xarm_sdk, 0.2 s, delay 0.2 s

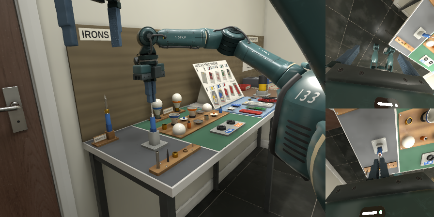R 537 -170 181, 0 0 -100, -33 -94 0, 6. L 471 156 364, 0 0 -100, 0 -100 0, 110. Base. Camera 205 471 331, 40 -88 -25, -92 -40 -6
right.set_servo_cartesian([537.2, -169.9, 181.2, -179.8, -0.1, -19.5])
right.set_gripper_position(43)
left.set_servo_cartesian([470.6, 156.0, 363.9, 180.0, 0.0, 0.0])
left.set_gripper_position(850)
base.move(0.0, 0.0, 0.0)

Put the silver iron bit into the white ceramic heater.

right.set_servo_cartesian([537.2, -170.0, 172.7, -179.8, -0.1, -19.5])
right.set_gripper_position(0)
base.move(-0.2, 0.0, 0.0)
